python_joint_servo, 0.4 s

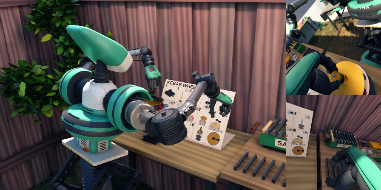R joints 78 114 -52 132 -90 66 -132, 390 -392 302, 5 16 -99, 94 -34 -1, 34, tips 15 22 124, 24 71 126, 6 71 126, -10 40 66, -22 39 59. L joints 114 45 -91 103 134 -76 -58, 407 52 302, 1 0 -100, 42 91 0, 20, tips 15 -28 124, 24 -63 125, 7 -64 125, -10 -43 56, -22 -42 51. Torso joints 227. Base. Camera -680 -1113 888, 62 70 -36, 74 -67 -5
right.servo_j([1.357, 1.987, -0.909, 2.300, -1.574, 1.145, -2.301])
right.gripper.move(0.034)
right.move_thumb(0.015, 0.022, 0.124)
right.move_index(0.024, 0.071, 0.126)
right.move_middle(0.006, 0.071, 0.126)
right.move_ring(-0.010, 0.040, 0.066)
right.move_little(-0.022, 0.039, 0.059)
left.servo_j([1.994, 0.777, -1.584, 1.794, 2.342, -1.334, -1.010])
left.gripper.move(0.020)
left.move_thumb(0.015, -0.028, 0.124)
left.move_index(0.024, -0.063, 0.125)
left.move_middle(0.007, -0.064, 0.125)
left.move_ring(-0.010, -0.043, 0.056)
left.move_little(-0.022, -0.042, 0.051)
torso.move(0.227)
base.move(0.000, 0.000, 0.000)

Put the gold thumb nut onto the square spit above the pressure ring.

right.servo_j([1.355, 1.986, -0.911, 2.301, -1.576, 1.143, -2.299])
right.move_thumb(0.015, 0.023, 0.124)
right.move_little(-0.021, 0.040, 0.059)
left.servo_j([1.951, 0.679, -1.555, 1.675, 2.394, -1.507, -1.243])
left.gripper.move(0.006)
left.move_thumb(0.017, -0.045, 0.119)
left.move_index(0.023, -0.056, 0.123)
left.move_middle(0.006, -0.055, 0.122)
left.move_little(-0.021, -0.041, 0.051)
torso.move(0.228)
